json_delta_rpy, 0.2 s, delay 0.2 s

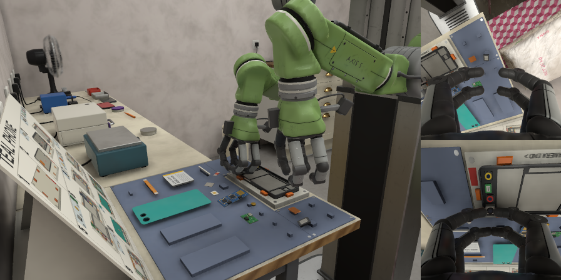R 391 -55 21, 19 -1 -98, -1 100 -2, 9, tips 18 -13 131, 18 12 131, -18 6 128, -18 -6 128. L 413 192 109, -8 2 -100, 43 90 -2, 22, tips 18 19 131, 18 -19 131, -18 -19 131, -18 19 130. Base. Camera 788 562 359, -45 -84 -32, -88 48 -4

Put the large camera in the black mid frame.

{"right": {"grip": 0.06, "thumb": {"thumb_x": 0.0, "thumb_y": -2.1, "thumb_z": 1.0}, "index": {"index_x": 0.0, "index_y": 4.5, "index_z": 2.5}, "ring": {"ring_x": 0.0, "ring_y": 0.4, "ring_z": -1.3}}, "left": {"grip": 0.17}}
